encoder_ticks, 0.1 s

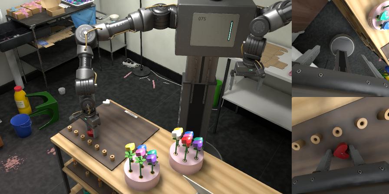R joints 78 67 -121 83 -48 0 -33, 406 -581 29, 0 0 -100, -65 -76 0, 48. L joints 128 14 -120 136 -51 13 -153, 365 131 321, 0 0 -100, 0 -100 0, 110. Torso joints 888. Camera 1430 -232 1043, -80 -6 -60, -7 100 0
2933,2815,671,2989,1507,2049,1678,48,3505,2210,677,3599,1472,2191,302,110,888

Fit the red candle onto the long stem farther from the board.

2933,2814,671,2988,1507,2049,1678,31,3505,2210,677,3599,1472,2191,302,110,888
